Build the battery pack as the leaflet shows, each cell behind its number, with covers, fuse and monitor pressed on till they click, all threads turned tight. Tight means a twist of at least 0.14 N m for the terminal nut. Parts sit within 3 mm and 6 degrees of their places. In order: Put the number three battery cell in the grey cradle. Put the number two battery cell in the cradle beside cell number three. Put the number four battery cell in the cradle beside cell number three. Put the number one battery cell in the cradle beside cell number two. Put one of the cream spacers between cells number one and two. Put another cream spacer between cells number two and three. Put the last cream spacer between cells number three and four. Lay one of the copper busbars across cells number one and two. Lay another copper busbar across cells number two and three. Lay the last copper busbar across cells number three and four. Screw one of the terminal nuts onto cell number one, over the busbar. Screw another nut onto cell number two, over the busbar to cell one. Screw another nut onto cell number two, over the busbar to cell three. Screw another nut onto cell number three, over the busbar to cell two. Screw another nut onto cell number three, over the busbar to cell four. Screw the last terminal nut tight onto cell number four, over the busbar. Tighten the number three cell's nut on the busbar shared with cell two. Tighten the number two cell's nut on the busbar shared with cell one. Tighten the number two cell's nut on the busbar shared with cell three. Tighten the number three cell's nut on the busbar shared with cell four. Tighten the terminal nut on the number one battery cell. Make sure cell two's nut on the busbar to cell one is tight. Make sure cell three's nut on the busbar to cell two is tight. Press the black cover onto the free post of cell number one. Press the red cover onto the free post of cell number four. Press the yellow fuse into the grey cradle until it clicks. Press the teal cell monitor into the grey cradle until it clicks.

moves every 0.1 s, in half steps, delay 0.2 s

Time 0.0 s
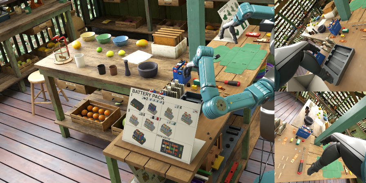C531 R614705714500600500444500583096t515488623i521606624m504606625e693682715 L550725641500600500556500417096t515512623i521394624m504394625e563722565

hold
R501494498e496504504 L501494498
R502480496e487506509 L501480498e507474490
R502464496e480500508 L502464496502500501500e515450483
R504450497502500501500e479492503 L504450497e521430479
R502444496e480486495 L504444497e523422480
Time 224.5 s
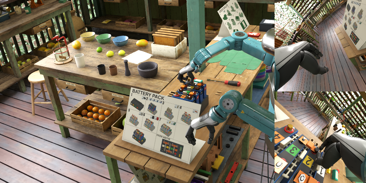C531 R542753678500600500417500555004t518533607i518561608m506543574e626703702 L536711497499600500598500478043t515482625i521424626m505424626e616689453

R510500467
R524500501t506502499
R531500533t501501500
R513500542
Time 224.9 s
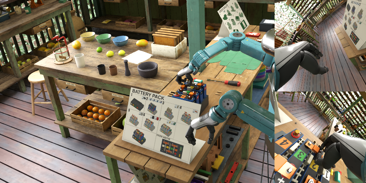C531 R540753672500600500417500555004t517533607i518561608m506543574e622702700 L536711496500600500598500478043t515482625i521424626m505424626e616690453

R494504535t499500500
R471500495
R469502464
R487500458
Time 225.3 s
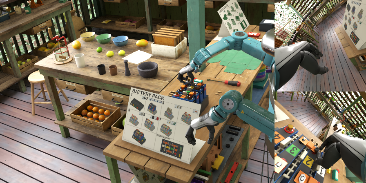C531 R542753678500600500417500555004t518533607i518561608m506543574e626703703 L536711497499600500598501478043t515482625i521424626m505424626e616690453

R510500467t506502500e496492496
R524500501t506503499e519492512
R531500533t501501499
R513500542
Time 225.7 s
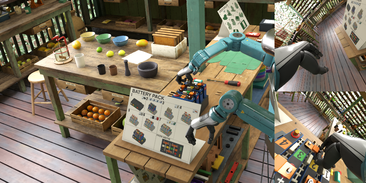C531 R540753672500600500417500555005t517533607i518561608m506543574e622703700 L536711496500600500598500478043t515482625i521424626m505424626e616690453

R490502529
R470500492
R469500464
R489500459
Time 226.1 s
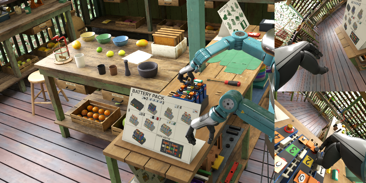C531 R542753678500600500417500555004t518534606i518561608m506543574e626703702 L536711497499600500598500478043t515482625i521424626m505424626e616690453

R509500464
R522500491t508501500
R530500530
R520494537t501500500
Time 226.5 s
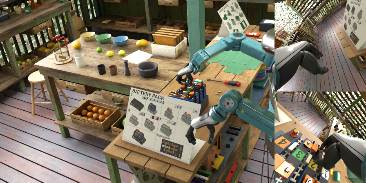C531 R540753672500600500417500555004t516533606i518561608m506543574e622703700 L536711497500600500598500478043t515482625i521424626m505424626e616690454

R509490531
R495484506
R483484485e482488487
R484490483e487486489
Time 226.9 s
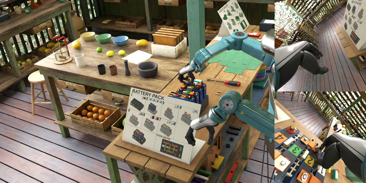C531 R544751677500600500417500555004t518533606i518561608m506543574e626703703 L536711496500600500598500478043t515482625i521424626m505424626e616690453

hold
Rt499500500
hold
hold
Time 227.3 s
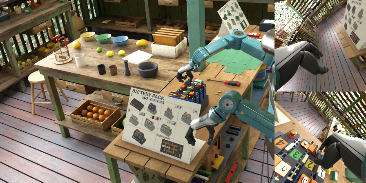C531 R541749675500600500417500555004t518533606i518561608m506543574e624701701 L536711496500600500598500478043t515482625i521424626m505424626e616690453

hold
R504480497
R511460492
R534454468
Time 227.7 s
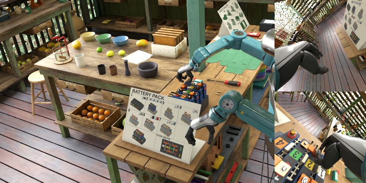C531 R541749675500600500417500555004t517533606i518561608m506543574e624701701 L536711496500600500598500478043t515482625i521424626m505424626e616690453

R559464444500504500500
R578484425
R584500412500504500500e498484495
R580514401501506498500e477482480
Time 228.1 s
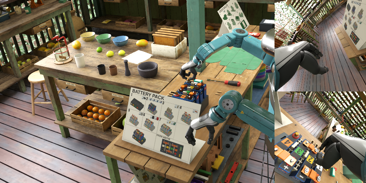C531 R548741669500600500417500556004t517533606i518561608m506543574e626698701 L536711496500600500598500478043t515482625i521424626m505424626e616690453

R570524394499506497500e457484465
R554538391499506497500e436494448
R540546388e423500430
R526554385501504498500e417500416
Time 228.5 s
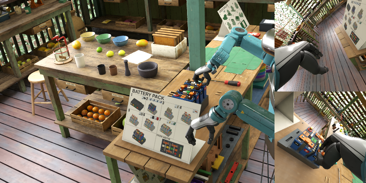C531 R564743650499600501419499559004t517533606i518561608m506543574e622695698 L536711496500600500598500478043t515482625i521424626m505424626e616689453

R514558386500506500500e419492397
R501564389498506499500e425504389
R491568393498504499500
R480572396498504499500
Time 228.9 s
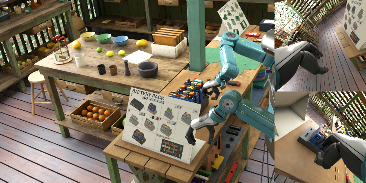C531 R570754626500600501422499562004t517533606i518561608m506543574e605694680 L536711496500600500598500478043t515482625i521424626m505424626e616689453

R474572400
R475574412499502502500
R478572427499502502500
R484564452e490566453
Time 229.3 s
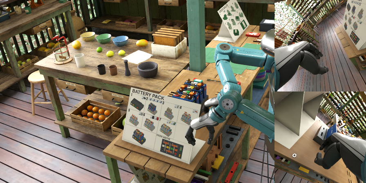C531 R566768605501600501424500565004t517533606i518561608m506543574e593702658 L536711496500600500598500478043t515482625i521424626m505424626e616690454

R490552475e497566483
R496530494e500542496
R500512500500500500500
hold
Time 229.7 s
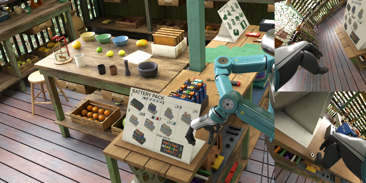C531 R563782593500600500424500566004t517533606i518561608m506543574e590715646 L536711496500600500598500478043t515482625i521424626m505424626e616689453

hold
hold
R499518502499502502500t500494501i499505499e502522501
R499534502e504534502
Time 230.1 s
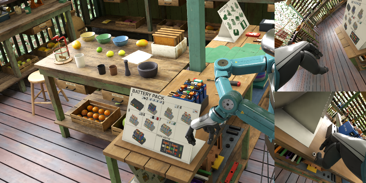C531 R563783593500600501424500566004t517533606i518561608m506543574e590717646 L536711496500600500598500478043t515482625i521424626m505424626e616690453

R499538502e504536502
R499530502t500499499i500502500e504530502
R500526500t500500499
R500522500
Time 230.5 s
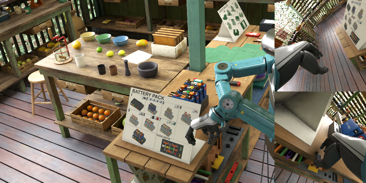C531 R563789594500600500425500566012t517528607i517566607m506543574e591722646 L536711496500600500598500478043t515482625i521424626m505424626e616690453

R500514500
hold
hold
hold
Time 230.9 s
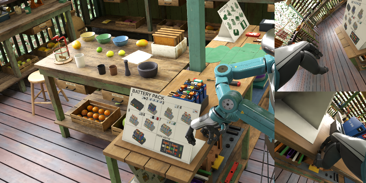C531 R563793594500600500425500566012t517528606i518566607m506543574e591725646 L536711496500600500598500478043t515482625i521424626m505424626e616690453

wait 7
Rt500505500i500496500
hold
Ri500496500
Ri500495500
hold
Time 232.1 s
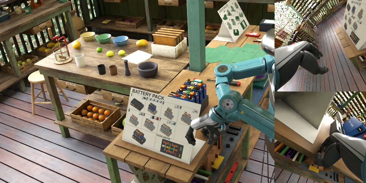C531 R563793594500600500425500566006t517532606i518564607m506543574e591725646 L536711496500600500598500478043t515482625i521424626m505424626e616690453

Rt500501500i500495500
Rt500502500i500495500
Rt500501500i500500501
Rt500500499i500499499
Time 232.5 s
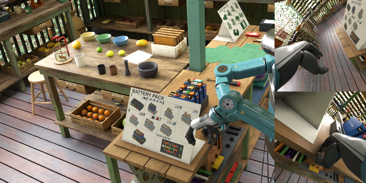C531 R563793594500600500425500566003t517533606i518559608m506543574e591725646 L536711496500600500598500478043t515482625i521424626m505424626e616690453

Rt501502498i501497498m500501498
Rt501504497i501495497m501500497
Rt501504498m501500497
Rt501505499i501495498m500500497
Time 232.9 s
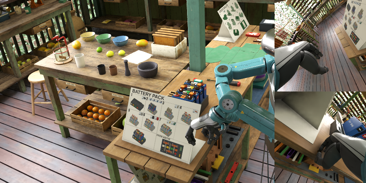C531 R563793594500600500425500566002t518534606i519558607m506543573e591725646 L536711496500600500598500478043t515482625i521424626m505424626e616690453

Rm500500497
Rt500505498m500500497
Ri501494498m500500497
hold
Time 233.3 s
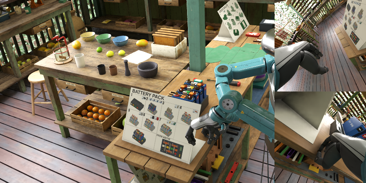C531 R563793594500600500425500566001t518534606i519558608m506543569e591725646 L536711496500600500598500478043t515482625i521424626m505424626e616690453

Rm500500497
hold
hold
Ri500495497m500501498
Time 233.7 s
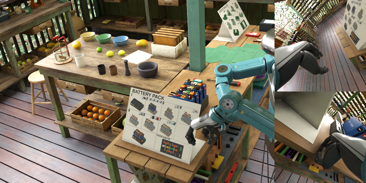C531 R563793594500600500425500566002t518534606i519558608m506543565e591725646 L536711496500600500598500478043t515482625i521424626m505424626e616690453

hold
hold
hold
hold
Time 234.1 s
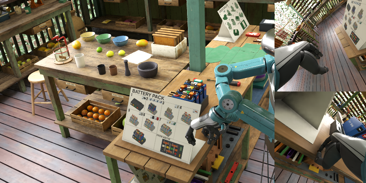C531 R563793594500600500425500566002t518534606i518558608m507544563e591725646 L536711496500600500598500478043t515482625i521424626m505424626e616690453

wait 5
R500494500
R500484500
R500466504
R504450515
R507430539
